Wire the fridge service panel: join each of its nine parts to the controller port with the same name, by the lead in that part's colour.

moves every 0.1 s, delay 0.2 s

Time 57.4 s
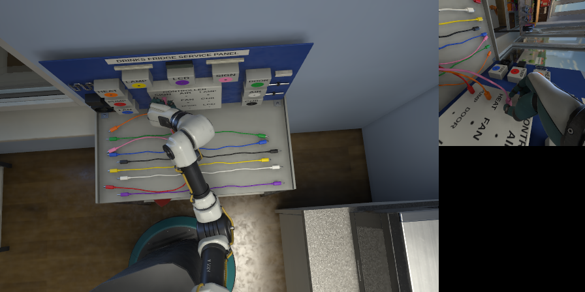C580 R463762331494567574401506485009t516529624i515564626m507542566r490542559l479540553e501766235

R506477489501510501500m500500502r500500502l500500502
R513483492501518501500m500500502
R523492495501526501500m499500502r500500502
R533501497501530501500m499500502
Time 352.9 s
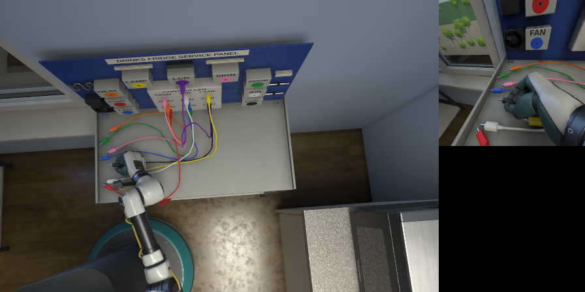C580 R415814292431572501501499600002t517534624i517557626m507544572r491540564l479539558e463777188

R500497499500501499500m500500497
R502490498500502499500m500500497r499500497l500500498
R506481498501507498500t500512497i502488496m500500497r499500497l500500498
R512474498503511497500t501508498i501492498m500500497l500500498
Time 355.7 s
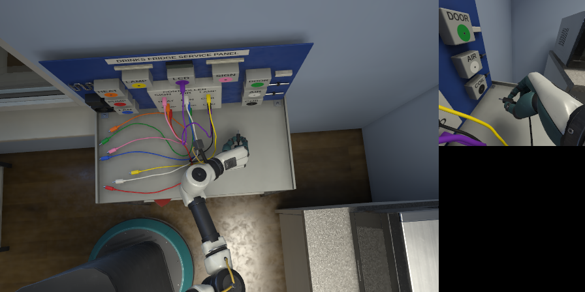C580 R523786310515574565598481499002t517534624i516557625m507545563r489542556l478542551e505750198

R519516537501501514500
R512510530501500511500
R505505520
R500500513
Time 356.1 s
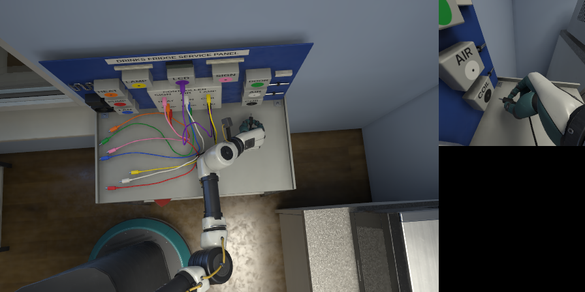C580 R533794324502575566600500497002t517534624i516557625m507545563r489542556l478542551e497754212

R498499507500500500500t500512496i502488496r500501500
R498498503t500508498i501492498
Rt500507498i501494498
R499498500m500500501r500500501l501499501
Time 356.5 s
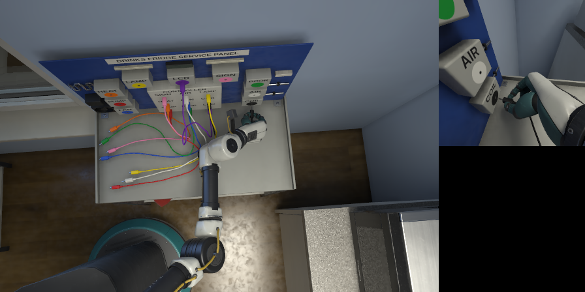C580 R534796331498575566600505498002t517534624i516557625m507545563r490543556l478542551e492754220

hold
hold
hold
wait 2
R499497499
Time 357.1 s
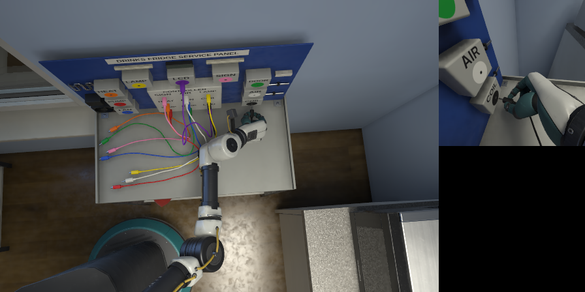C580 R534796331498575566600505498002t517534624i516557626m507545564r490543557l478541552e492754220

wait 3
R500496502497498500500
R501494504494496500500
R500494506494497500500
R499497505
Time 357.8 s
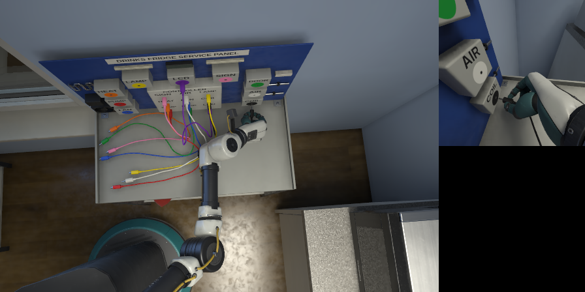C580 R534795331497576565600505498002t517534624i516557626m507545564r490543557l478541552e492754221

R498498504
R499498502
R499498502
hold
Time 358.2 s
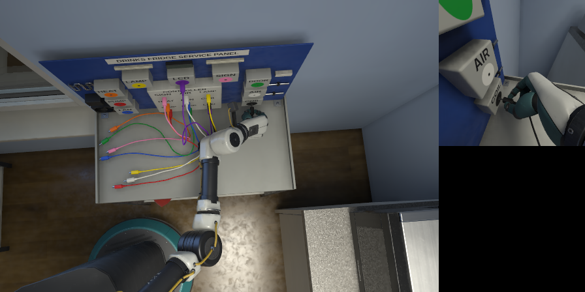C580 R534795333495579561600505501002t517534624i516557626m507545564r490543557l478541552e490753225

Rt500509498i501491498
Rt501510497i502490497
Rt501511496i502488496m500500499r500500499l500501499
Rt502513496i502487495
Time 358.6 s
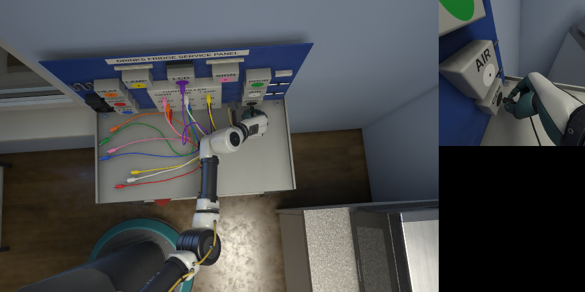C580 R534795334495579561600505501002t516534624i516557626m507545564r490543557l478541552e489753226

Rt502515496i502486495
Rt502515495
R498499501
hold
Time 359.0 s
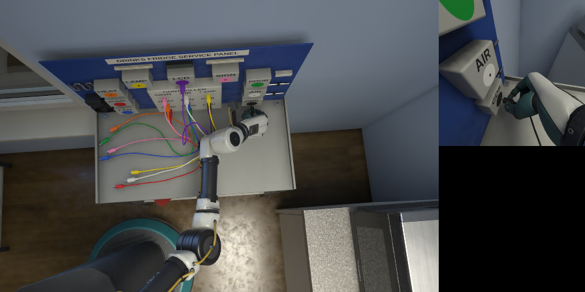C580 R534795334495579561600505501002t516534624i516557626m507545563r490543556l478542551e489753226

R498498502
R499497502
R499498503
hold
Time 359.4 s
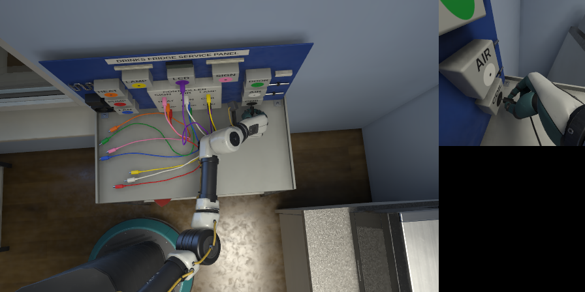C580 R534795334496579561600505501001t516535624i516557626m507545563r490543556l478542551e489753226

hold
hold
hold
R497498504501501499500t504522492i504478490
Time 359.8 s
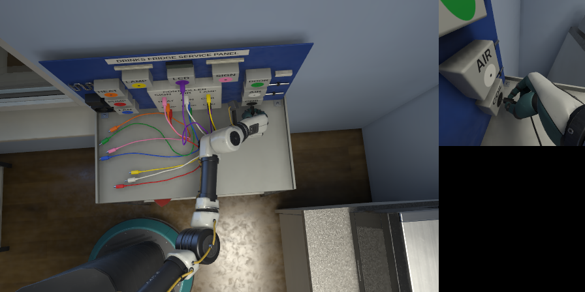C580 R534795334496579561600505501001t515535624i516557626m507545563r490543556l478542551e489753227

R497498505501503499500t506528488i506472486
R496497507500505500500
R495497508500505500500t506529487i505471485
R495499507i506472486
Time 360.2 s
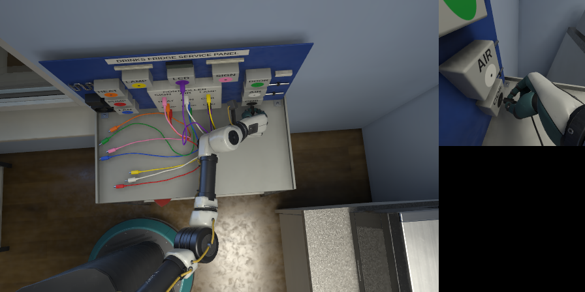C580 R534795335498579561600504498001t514535624i516557626m507545563r490543556l478542551e488753227

R496501505
R497501504501500500500
R498501504
R498500503501499500500
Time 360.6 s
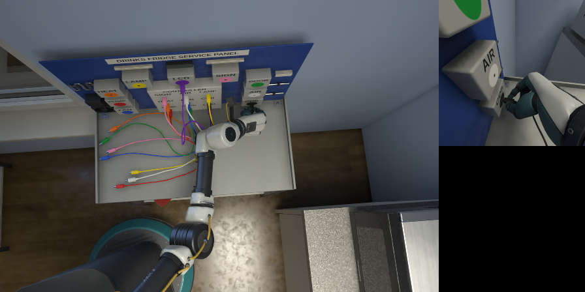C580 R534795336500579561600504494000t514536624i516557626m507545563r490543556l478542551e485753230

R498498503501498500500t508528488
hold
R498498503500499500500
R498498503
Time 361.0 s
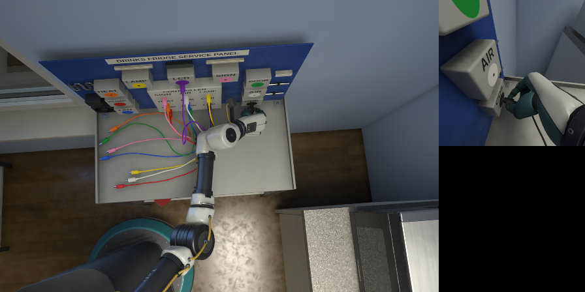C580 R534795336500579561600504495000t515535624i516557626m507545563r490543556l478542551e485753230

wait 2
R501498502501497500500
R503498501501494501500
R503498499
R501498498
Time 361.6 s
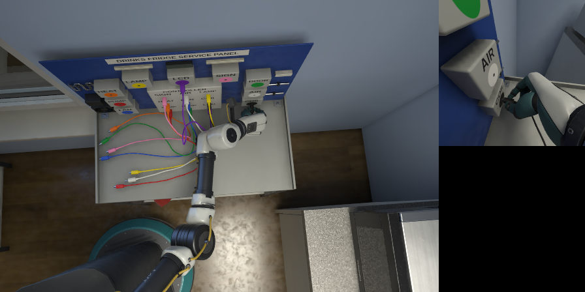C580 R534795336499579561600504497000t515535624i516557626m507545563r490543556l478542551e486753229

hold
hold
Rt505522491i504479490
Rt502508498i501492498
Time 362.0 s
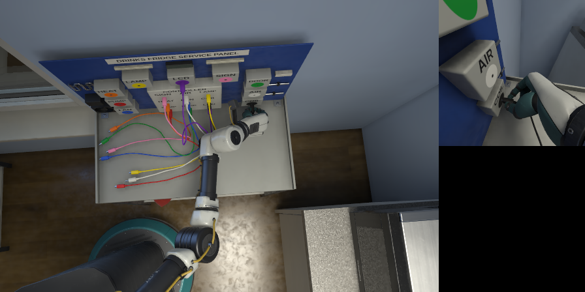C580 R534795335495579561600505501001t516535624i516556626m507545563r490543556l478542551e488753227

Rt500499500i500501500
Rt500497500i499503500
Rt500496500i499505500
R499498499t500495500i499508500m500498503r500499502l501498502
Rt500496500i500506500m500497505r500498506l500499503
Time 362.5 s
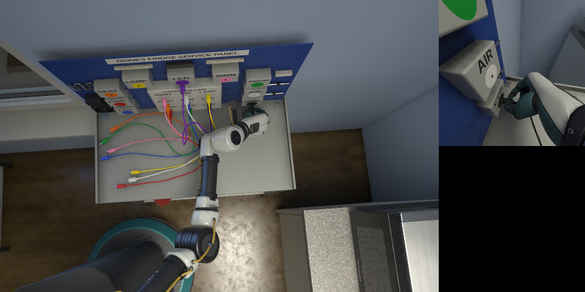C580 R535795335495579561600505501003t516533624i516557626m507545563r490543556l478542551e488753227

Ri500503500m499499507r500498506l501498505
Rt500501500r500499503l500499503
Rm500500504r500499503l501498503
R499497498m500500502r500500502l501499503
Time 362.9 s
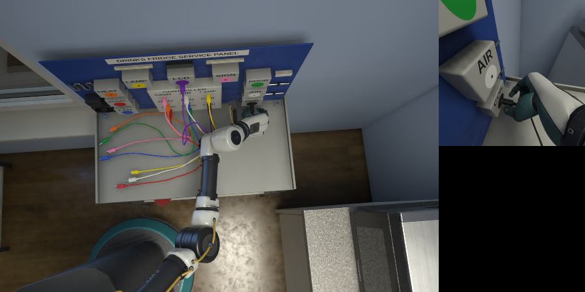C580 R535795335495579561600505501011t515528624i515565626m507542567r490541560l478541553e488753227

R500490495m500500502r500500502
R500481491499499499500m500500502r500500502l500500502
R501475488495495496500m500500502r500500502
R501474487489490493500m500501502
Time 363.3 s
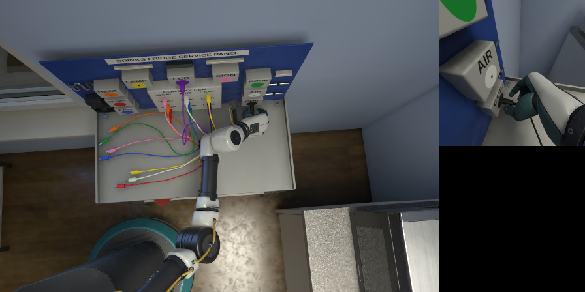C580 R535794335495579561600505501010t516529624i515565626m506543572r490540564l479539558e489752226

R502473486481484489500
R503473486475479486500
R504473484473476484500
R503474483473475484500
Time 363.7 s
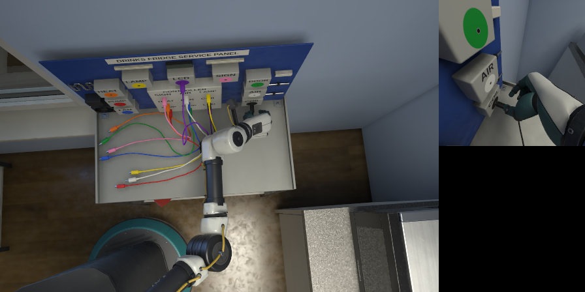C580 R536785330496587549599497513010t515529624i515565626m506543574r490540566l479539559e497748222

R503476481472475483500
R502477480472475483500
R500480480472475483500
R499482480473475483500
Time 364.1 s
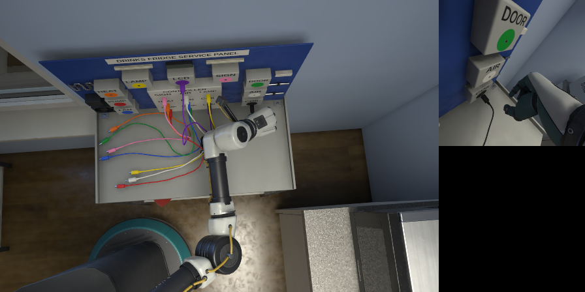C580 R538776322507599514587487547010t515529624i515565626m506544574r490540566l479539559e503741222

R496486480473475482500
R494489479474475482500
R491492480474475482500
R490495481474475481500
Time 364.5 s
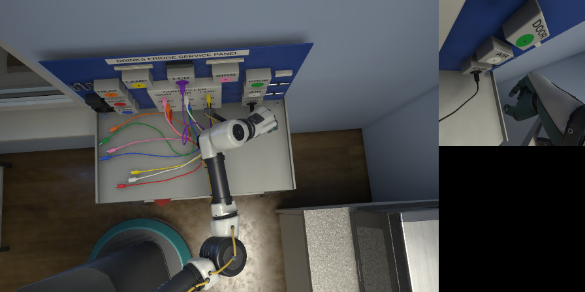C580 R539769313531594484563493578010t515529624i515565626m506544574r490540566l479539559e506738221

R490497483475474481500
R490500484476474481500
R492501487477473481500
R492504490477473481500
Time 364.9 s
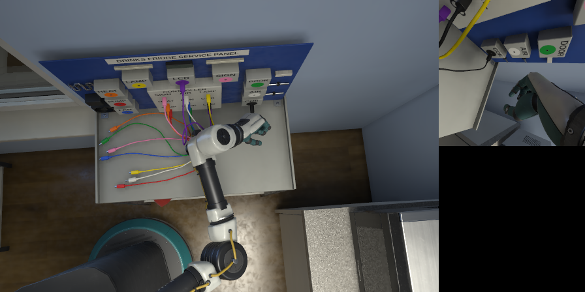C580 R537767306557577470537508593010t515529624i515565626m506544574r490540566l479539559e506739218

R495505495478472481500
R497508499479471482500
R499510504479470482500
R501512507480470482500
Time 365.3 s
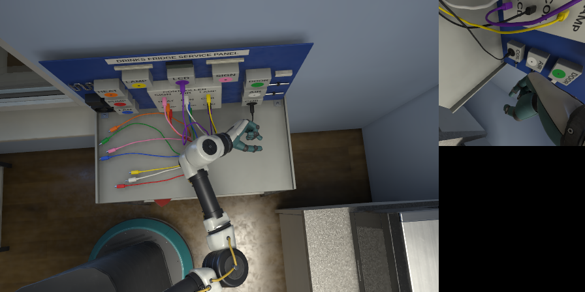C580 R535767302587545479503536593010t515529624i515565626m506544574r490540566l479539559e507742213

R502514510481470483500
R502516512482469483500
R501518515482468483500
R501520516482468483500
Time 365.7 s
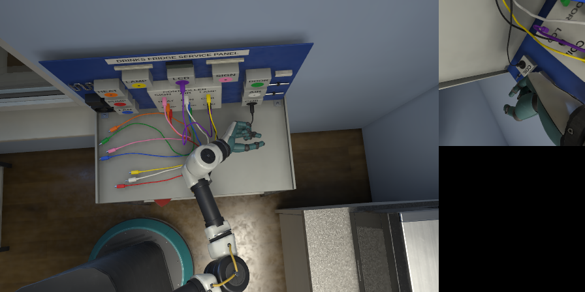C580 R536771306597520509480562576010t515529624i515565626m506544574r490540566l479539559e508743207

R501521517483468483500
R500522517484467482500
R498523518485467482500
R497523518485467481500
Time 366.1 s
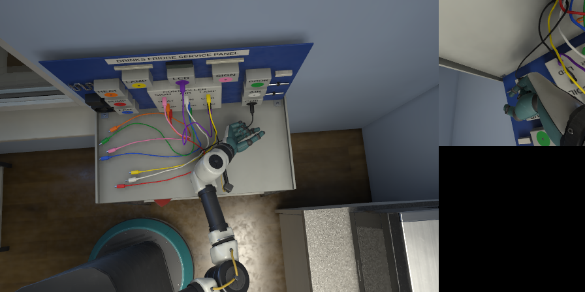C580 R536779313588505547470584546010t515529624i515565626m506544574r490540566l479539559e508745204

R496523518487468481500
R495521517488468481500
R494519514491472483500
R495513510493476485500
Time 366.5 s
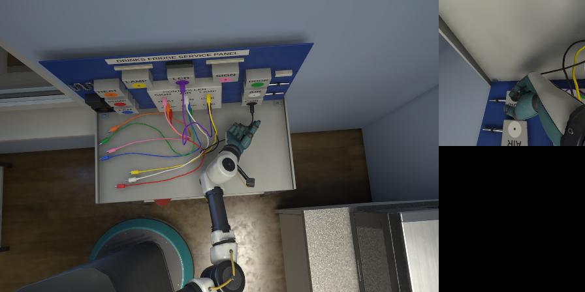C580 R535787321563499577478596519010t515529624i515565626m506544574r490540566l479539559e505749204

R496509507496483489500i499501500
R497505505497488492500
R496503505498493496500i498508501
R496501504499496498500i497511502
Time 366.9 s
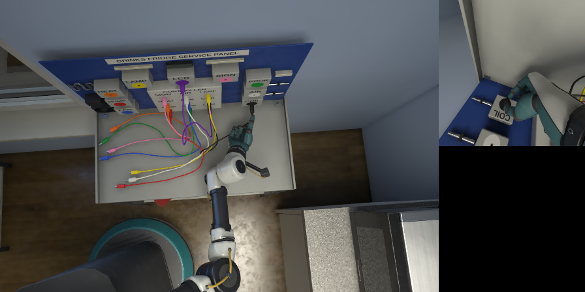C580 R533795326530499596497600502007t515529624i517558624m506544574r490540566l479539559e502751206

Ri497514503
Ri496516504
Ri496518504
Ri496519504
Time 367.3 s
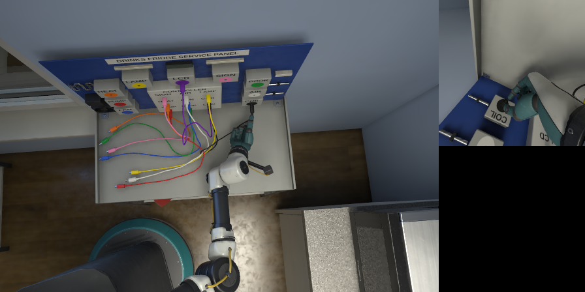C580 R532796327523499597502600501006t515529624i517555622m506544574r490540566l479539559e502752206

Ri496520504
Ri496522504
Ri495523503
R495497501i495524503
R494492499i495525503
R489489499499500500500i495525502
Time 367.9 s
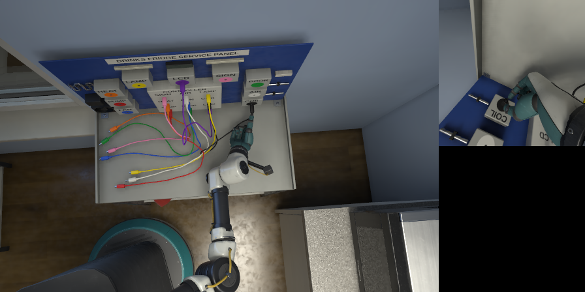C580 R532796327523499597502600501007t515529624i516558624m506544574r490540566l479539559e502751206

R482491502i495523502
R479496507
R482502513i496513500
R490506515i498500499
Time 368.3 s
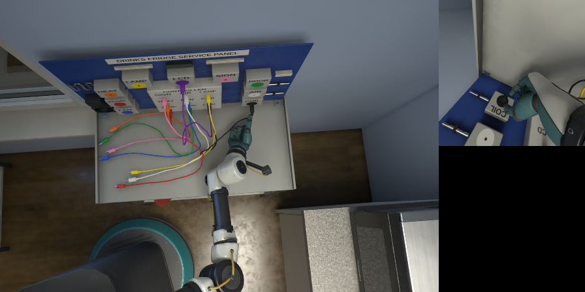C580 R530793327523499597502600500013t515529624i515571626m506544574r490540566l479539559e504750205

R498508512i499495499
R502506507i501489499
R502503503i501488499
Ri501488499
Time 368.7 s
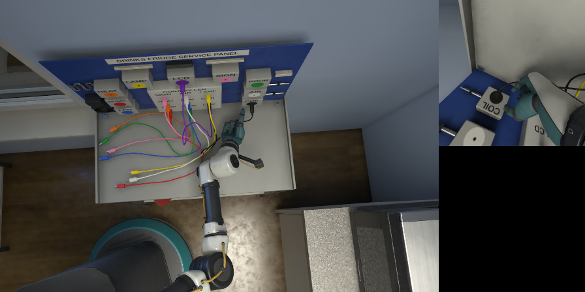C580 R525795332523500597502600500019t515529624i513582627m506544574r490540566l479539559e497755209

R500499500i501490499
Ri501492499
Ri500496500
Ri500499500
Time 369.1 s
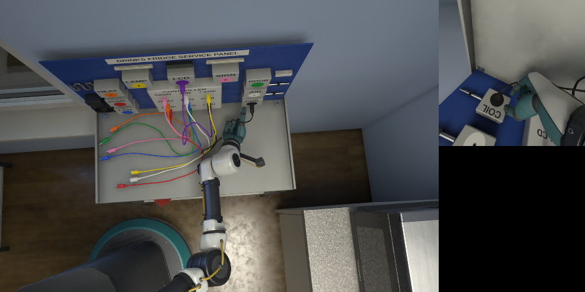C580 R526797333523500597502600500012t515529624i515568626m506543574r490540566l479539559e496755211

hold
hold
hold
hold
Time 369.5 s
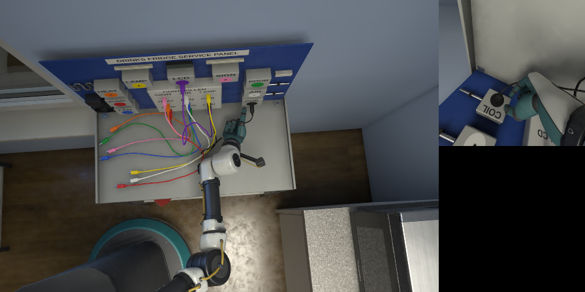C580 R526797333523500597502600500010t515529624i515564625m506544574r490540566l479539559e496755211

R506499500502500505500
R513499500503501510500
R517498500504501511500
R514497500503501509500
R508498500502501506500
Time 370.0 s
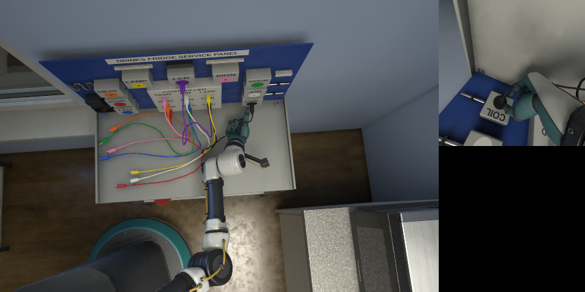C580 R530797333524499597493600503010t515529624i515564625m506544574r490540566l479539559e497754211

R504497500501500503500
hold
hold
hold
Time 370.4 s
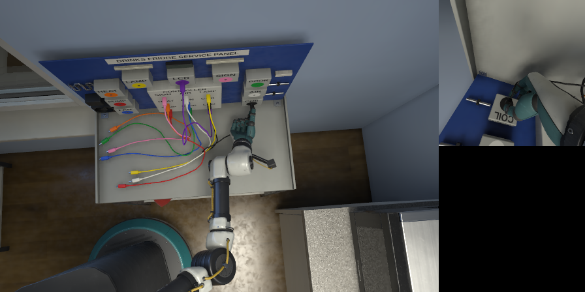C580 R533797334524498597486599505010t515529624i515564625m506544574r490540566l479539559e499752212

Rt500505500i501495500
hold
Ri501495500
Rt499505500i500495500
Rt499500500i500495500
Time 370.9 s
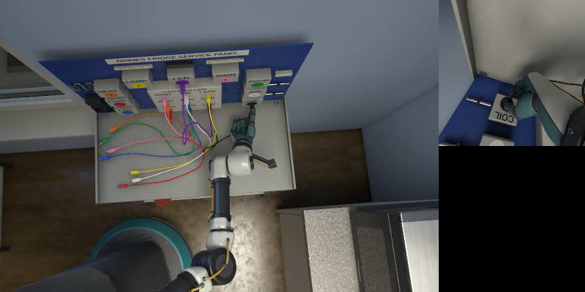C580 R534797334524498597486599505004t516533625i516561625m506544574r490540566l479539559e499751212

Rt500501500i500498500
Rt501518494i503482494m500500499r500500499l500501499
Rt504534485i507469484m500500497r500500497l501501498
Rt506543476i509460474l501501497
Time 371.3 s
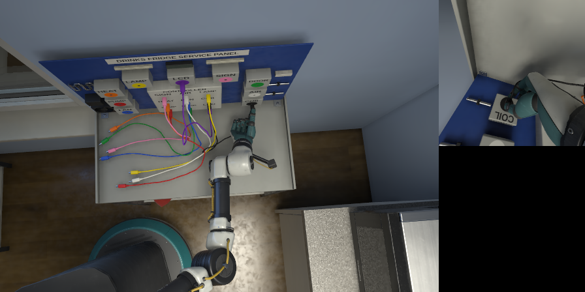C580 R534797334524498597486599505003t515533625i516558626m506544574r490540566l479539559e499751212

Rm500500497r500500497
Rm500500497r500500497l500500498
Rm500500497r500500497l500500498
Rt506542476i509460474m500500497r500500497l500500498
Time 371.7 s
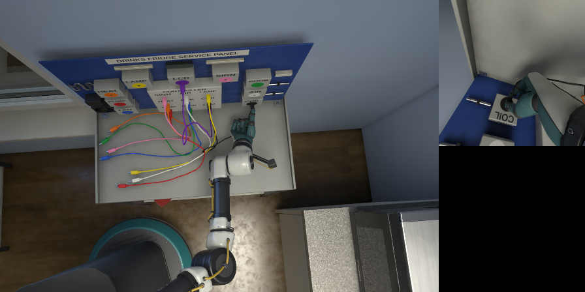C580 R534797334524498597486599505000t515536624i516557626m506544571r490540563l479540556e499751212

hold
Rt506541477m500500497r500501497l500501498
hold
hold
R499497499497499500500m500500497r500501498l500501498
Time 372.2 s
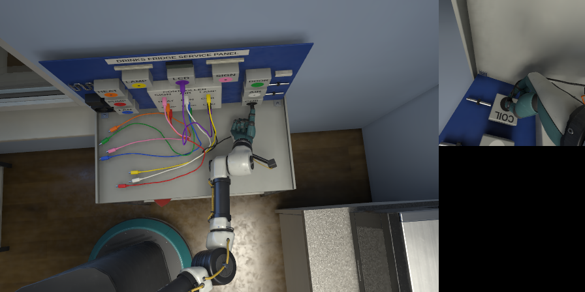C580 R534797334524498597486599505000t515536624i516557626m506544568r490540560l479540554e499751212

R500496499494498500500
R499496501
R498497504m500501499r499501499
R498498507
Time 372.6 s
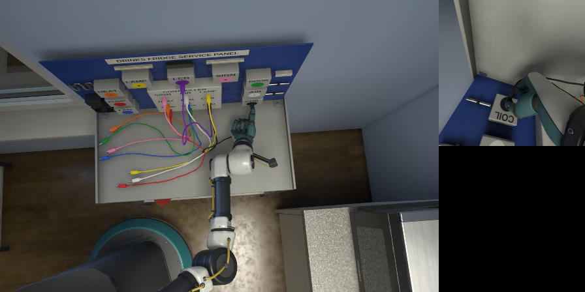C580 R534797334523502597486599502000t515536624i516557626m507544564r490542557l478541551e500750213

R498498509499500500500
R497496510497500499500
R498496511495499499500
R499497510499496500500
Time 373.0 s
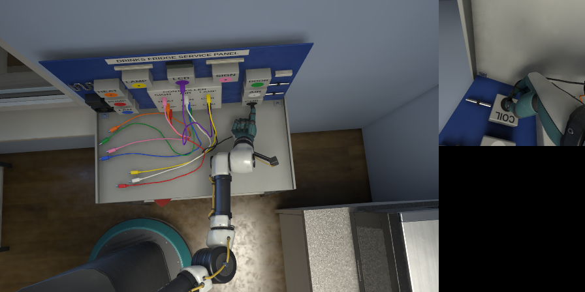C580 R534797334523504597486599500000t515536624i516557626m507545563r490542556l478542551e499750215

R500498510504495500500
R499500509507498500500
R497500509507503500500
R495498510503505500500
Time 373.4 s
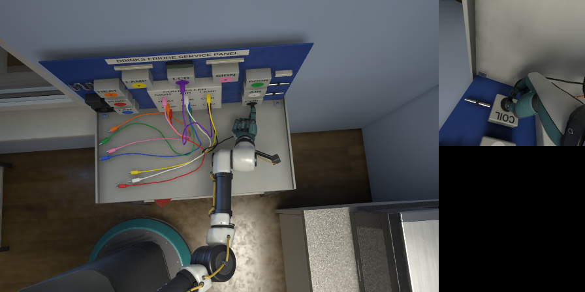C580 R534797334520507598486599496000t515536624i516557625m507545563r489542556l478542551e499749216

R495497510498505500500
R496496509497501500500
R498496509499498500500
hold
